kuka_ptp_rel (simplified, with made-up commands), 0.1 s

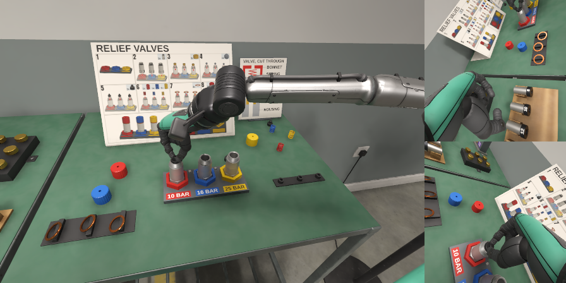R joints 114 56 -106 120 73 -49 36, 501 -99 102, 4 2 -100, 82 57 5, 0, tips 16 36 124, 17 56 125, 7 45 63, -10 42 56, -22 41 51. L joints 116 75 -101 86 122 -71 -51, 521 361 152, 0 0 -100, -51 86 0, 13, tips 17 -27 107, 17 -67 108, 6 -43 74, -10 -41 66, -22 -40 59. Torso joints 220. Base. Head -22 31. Camera 151 -33 431, 71 -32 -63, -37 -93 6

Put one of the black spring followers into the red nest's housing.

R: SET_thumb({thumb_x -0.5, thumb_y -3.1, thumb_z 0.5})
R: SET_index({index_x -0.1, index_y 3.2, index_z 0.6})
